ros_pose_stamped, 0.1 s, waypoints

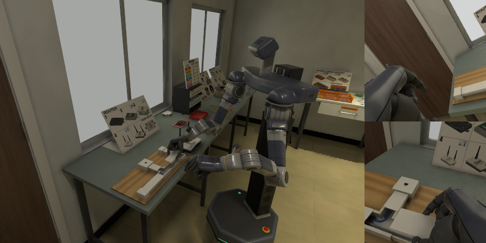R 551 -4 840, 37 35 -86, 71 -71 2, 25, tips 15 18 124, 15 72 126, 6 45 62, -10 43 56, -22 42 51. L 549 344 977, 45 -30 -84, -79 32 -53, 32, tips 15 -14 125, 15 -79 125, 6 -43 74, -10 -40 66, -21 -39 60. Base. Camera 796 1005 1530, -25 -87 -41, -96 27 3
right_pose: {position: {x: 0.5511, y: -0.0043, z: 0.8396}, orientation: {x: -0.890, y: -0.371, z: -0.249, w: 0.094}}
right_gripper: {position: 0.0252}
right_thumb: {thumb_x: 0.0154, thumb_y: 0.0183, thumb_z: 0.1245}
right_index: {index_x: 0.0149, index_y: 0.0720, index_z: 0.1255}
right_middle: {middle_x: 0.0063, middle_y: 0.0449, middle_z: 0.0620}
right_ring: {ring_x: -0.0103, ring_y: 0.0434, ring_z: 0.0558}
right_little: {little_x: -0.0217, little_y: 0.0422, little_z: 0.0511}
left_pose: {position: {x: 0.5486, y: 0.3437, z: 0.9770}, orientation: {x: -0.523, y: 0.805, z: -0.257, w: 0.111}}
left_gripper: {position: 0.0323}
left_thumb: {thumb_x: 0.0148, thumb_y: -0.0140, thumb_z: 0.1246}
left_index: {index_x: 0.0148, index_y: -0.0791, index_z: 0.1254}
left_middle: {middle_x: 0.0064, middle_y: -0.0434, middle_z: 0.0742}
left_ring: {ring_x: -0.0098, ring_y: -0.0399, ring_z: 0.0661}
left_little: {little_x: -0.0211, little_y: -0.0387, little_z: 0.0598}
base: {forward: 0.0000, left: 0.0000, turn_left: 0.000}

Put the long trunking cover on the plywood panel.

right_pose: {position: {x: 0.5505, y: -0.0007, z: 0.8229}, orientation: {x: -0.889, y: -0.372, z: -0.249, w: 0.095}}
right_gripper: {position: 0.0095}
right_thumb: {thumb_x: 0.0164, thumb_y: 0.0308, thumb_z: 0.1225}
right_index: {index_x: 0.0164, index_y: 0.0595, index_z: 0.1235}
right_middle: {middle_x: 0.0062, middle_y: 0.0450, middle_z: 0.0624}
right_ring: {ring_x: -0.0105, ring_y: 0.0437, ring_z: 0.0553}
right_little: {little_x: -0.0214, little_y: 0.0412, little_z: 0.0519}
left_pose: {position: {x: 0.5485, y: 0.3424, z: 0.9776}, orientation: {x: -0.523, y: 0.805, z: -0.257, w: 0.111}}
left_gripper: {position: 0.0324}
left_thumb: {thumb_x: 0.0147, thumb_y: -0.0132, thumb_z: 0.1246}
left_index: {index_x: 0.0155, index_y: -0.0801, index_z: 0.1261}
left_middle: {middle_x: 0.0063, middle_y: -0.0432, middle_z: 0.0739}
left_ring: {ring_x: -0.0099, ring_y: -0.0399, ring_z: 0.0659}
left_little: {little_x: -0.0208, little_y: -0.0386, little_z: 0.0598}
base: {forward: 0.0001, left: -0.0001, turn_left: 0.000}
